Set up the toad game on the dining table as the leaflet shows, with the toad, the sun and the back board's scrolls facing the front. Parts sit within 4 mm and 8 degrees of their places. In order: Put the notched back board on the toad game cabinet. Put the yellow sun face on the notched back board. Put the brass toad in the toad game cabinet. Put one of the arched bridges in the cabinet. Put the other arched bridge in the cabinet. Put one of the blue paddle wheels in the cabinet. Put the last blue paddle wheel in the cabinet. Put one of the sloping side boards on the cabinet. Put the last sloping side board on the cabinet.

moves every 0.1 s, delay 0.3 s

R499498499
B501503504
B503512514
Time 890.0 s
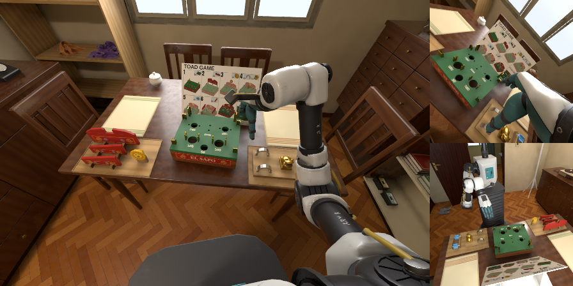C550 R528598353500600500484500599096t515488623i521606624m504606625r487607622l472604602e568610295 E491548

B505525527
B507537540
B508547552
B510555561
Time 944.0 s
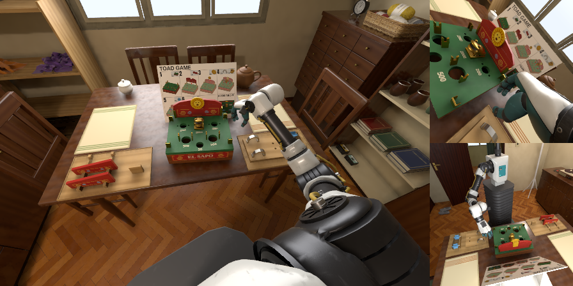C550 R533634395500600502445498583034t515523624i524571625m506571625r491540566l479539559e577608303 E470548

R519507496499518500500
R521512496499514500500
R520518496499509499500
R515523496
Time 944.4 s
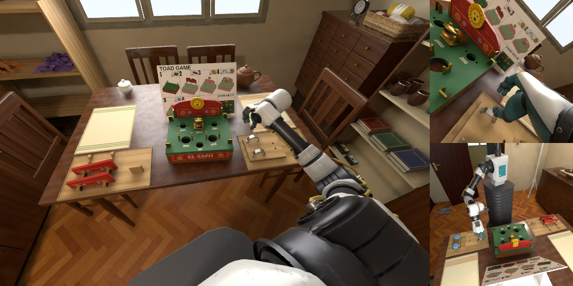C550 R544637393500600501470499595034t515523624i524571625m506571625r491540566l479539559e585605298 E470548

R508521497
R503515498500500500500
R500507499
hold
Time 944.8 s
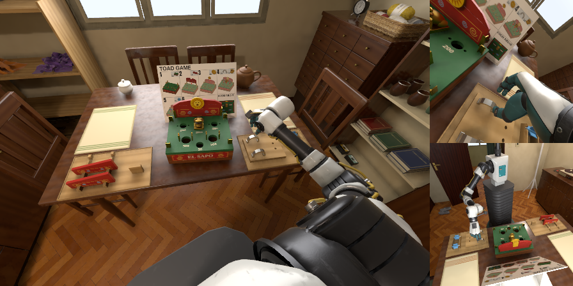C550 R552643392500600500484500599034t515523624i524571625m506571625r491540566l479539559e589604294 E470548

hold
hold
hold
hold
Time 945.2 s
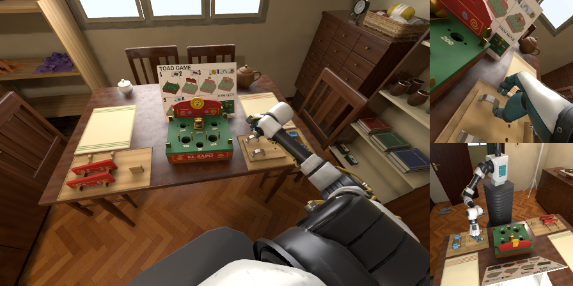C550 R553648391500600500484500599034t515523624i524571625m506571625r491540566l479539559e588606293 E470548

R499499500
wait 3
R498507500t500505500i500495500m500496500
R496514501
R496517501t500505500i500495500m500495500
R498511501t500504500i500495500m500495500
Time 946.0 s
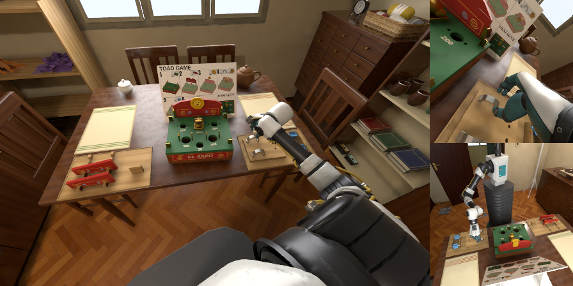C550 R552648392500600500484500599034t515523624i524571625m506571625r491540566l479539559e588606293 E470548

R500506499t500504500i500495500m500496500
Rt500504500i500495500m500495500
Rt500504500i500495500m500495500
Rt500505500i500495500m500495500
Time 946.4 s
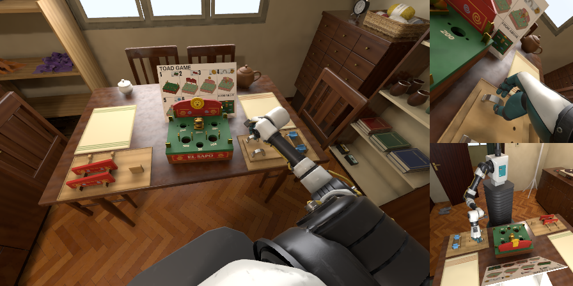C550 R552654392500600500484500599022t515528624i524565625m506565625r491540566l479539559e583611293 E470548

Rt500500499m500495500
Rt500505498i500498499m500499499r500500499
Rt501513496i499496498m500497498r500500497l500500498
Rt502520494i499494497m500495497
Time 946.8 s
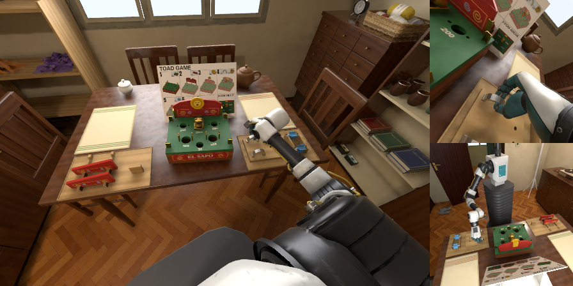C550 R552655392500600500484500599014t515531625i524560626m506560625r491540566l479539559e583611292 E470548

Ri498492497m500493496r500500497l501500497
Rm499492496r500500497
Rt502516495i498491497l501501497
Rr499500497
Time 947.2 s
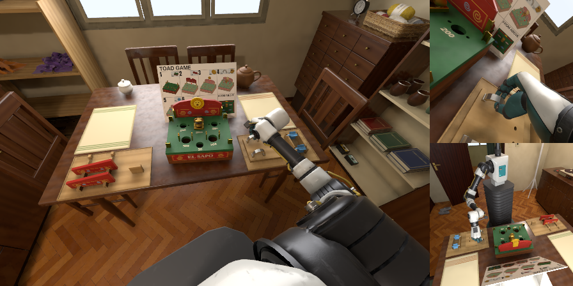C550 R552655392500600500484500599012t515533624i524559625m506560625r491540564l479539558e583611292 E470548

Rl500500498
R499493499r500500497l500500498
R499482499
R496469500
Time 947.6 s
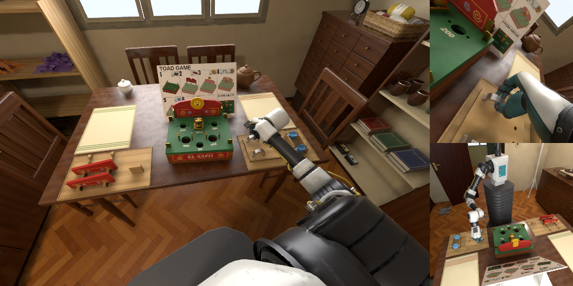C550 R552655392500600500484500599011t515533624i523559625m506559625r490540560l479540554e583611292 E470548

R492459500r500501498l500501499
R482453501
R470452503
R458456504t501516495r499502499l500501499
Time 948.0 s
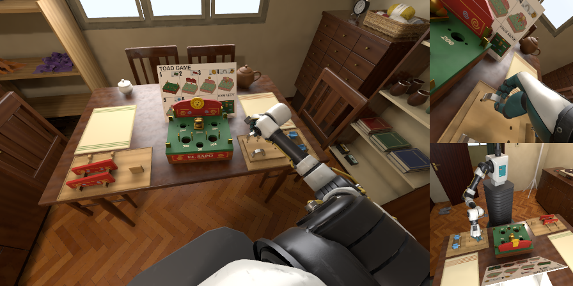C550 R551647392500600500484500599011t515533624i523559625m506559625r491540558l479540553e585608293 E470548

R450462505500501500500
R446469506
R443474506500501500500
R441478506500501499500
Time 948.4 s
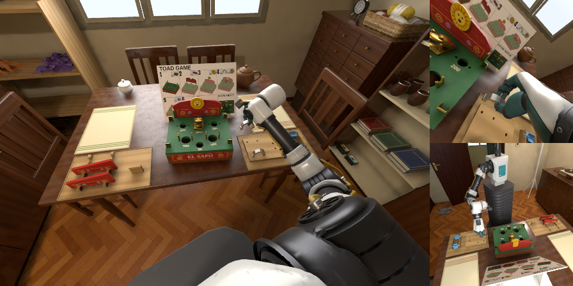C550 R539630394500600500484500599011t515533624i523559625m506559625r490542556l478541551e578609300 E470548

R441481505501502499500
R440482505
R440484505
R439486506500501499500
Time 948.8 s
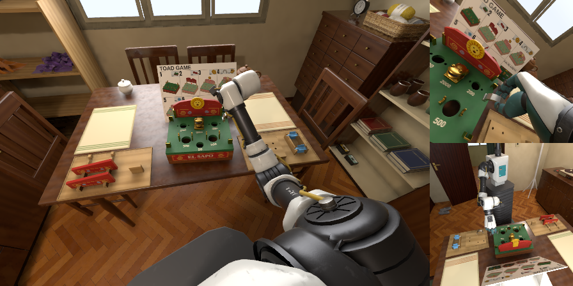C550 R517621397500600500486500599011t515533624i523559625m506559625r490542556l478542551e547615308 E470548

R439489506500502499500
R439495506501502500500
R439503505501502500500
R445515504
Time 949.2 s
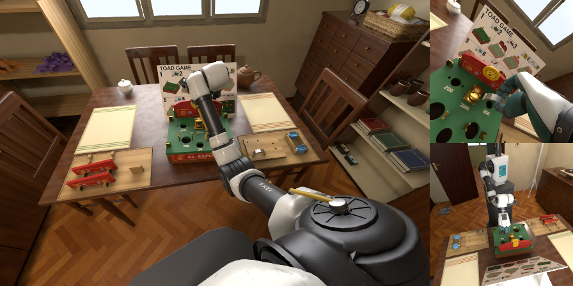C550 R493616399501600500488500599011t515533624i523559625m506559625r490542556l478542551e519611311 E470548

R455527504
R470535503
R485534501
R495526499
